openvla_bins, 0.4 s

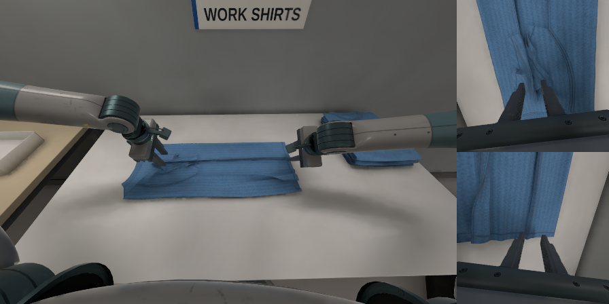R 258 7 632, -1 16 99, -2 -99 16, 36. L -256 24 594, -1 43 90, 2 90 -43, 36. Base. Head 3 49. Camera 536, 0 -66 -75

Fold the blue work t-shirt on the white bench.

128 114 106 75 129 127 78 126 112 117 103 129 127 78 128 128 128 128 128
